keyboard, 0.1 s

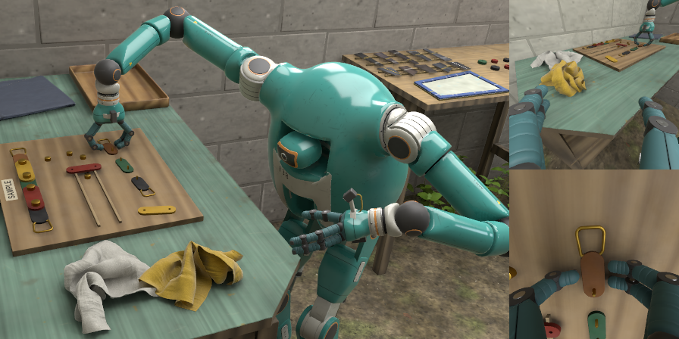R -351 833 1600, 0 100 -1, 85 0 53, 37, tips 0 -28 130, 12 27 131, -12 27 131. L 174 746 1119, -92 33 19, 23 8 97, 126, tips 0 75 145, 12 -74 147, -12 -74 147. Base. Camera 850, 4 48 88, 100 -9 0

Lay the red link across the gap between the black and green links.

R> r2
